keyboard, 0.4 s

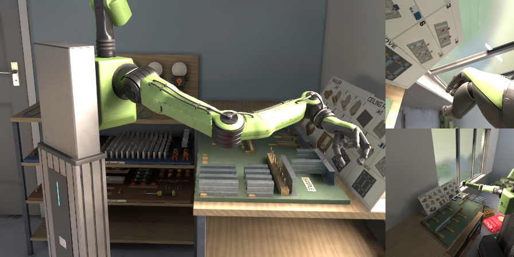R 451 422 1132, -6 76 -65, 84 -31 -44, 33, tips 15 23 124, 24 71 125, 6 71 125, -10 40 66. Base. Camera 579, 0 28 96, 100 0 0

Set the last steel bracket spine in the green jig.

> d10 f5 s3 i1 q2 l2 x5 thumb 1 6 -1 index -1 -3 0 middle 0 -2 -1
